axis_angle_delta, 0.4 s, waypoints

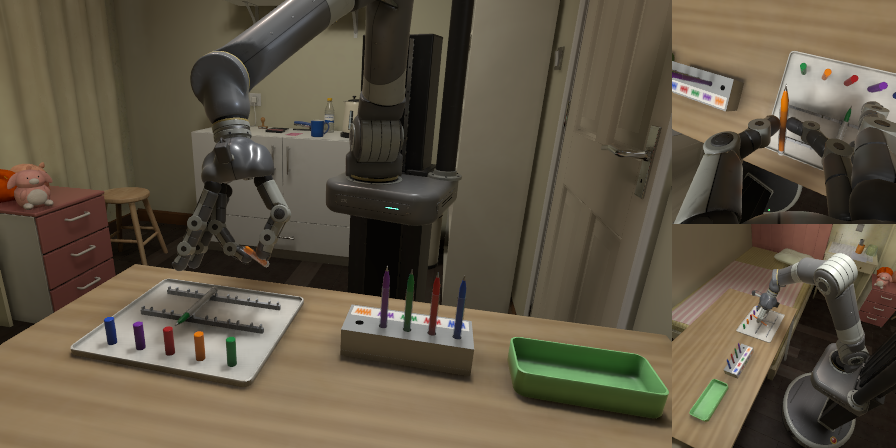R 597 13 139, 23 34 -91, 45 -86 -21, 6, tips 0 -17 175, 30 107 171, 0 13 177, -30 108 170. Camera 1128 423 406, -85 -42 -32, -45 89 2

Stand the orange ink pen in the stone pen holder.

position: -2.2 6.3 0.9; rotation: 0.55 -0.80 0.24 24.8; gripper: 0.0; thumb: 0.0 1.0 -0.3; index: 0.0 0.0 0.0; middle: 0.0 -1.5 -0.6; ring: 0.0 0.0 0.0
